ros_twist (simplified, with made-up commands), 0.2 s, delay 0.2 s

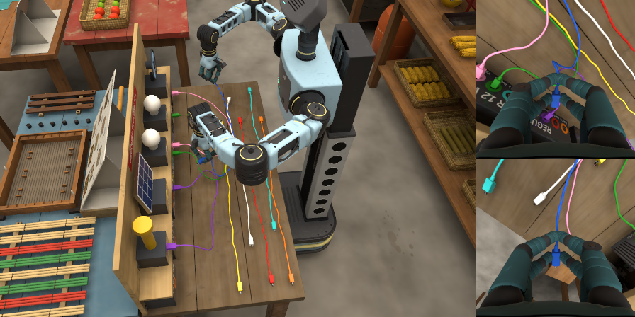R 378 -288 123, -1 1 -100, 73 68 0, 0, tips 19 -2 130, 19 7 132, -19 12 130, -19 -11 130. L 424 139 111, -1 1 -100, -69 72 1, 0, tips 18 8 129, 19 -2 129, -19 -11 130, -19 12 130. Base. Camera 387 1033 1229, -6 -61 -79, -100 10 0

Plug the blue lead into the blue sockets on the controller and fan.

right_twist: {linear: {x: -0.017, y: 0.016, z: 0.012}, angular: {x: -0.01, y: -0.02, z: 0.00}}
right_gripper: {position: 0.000}
right_thumb: {thumb_x: 0.000, thumb_y: 0.000, thumb_z: 0.000}
right_index: {index_x: 0.000, index_y: 0.000, index_z: 0.000}
right_middle: {middle_x: 0.000, middle_y: 0.000, middle_z: 0.000}
right_ring: {ring_x: 0.000, ring_y: 0.000, ring_z: 0.000}
left_twist: {linear: {x: -0.017, y: 0.016, z: 0.005}, angular: {x: -0.01, y: -0.02, z: 0.00}}
left_gripper: {position: 0.000}
left_thumb: {thumb_x: 0.000, thumb_y: 0.000, thumb_z: 0.000}
left_index: {index_x: 0.000, index_y: 0.000, index_z: 0.000}
left_middle: {middle_x: 0.000, middle_y: 0.000, middle_z: 0.000}
left_ring: {ring_x: 0.000, ring_y: 0.000, ring_z: 0.000}
cmd_vel: {linear: {x: -0.008, y: 0.008}, angular: {z: 0.00}}
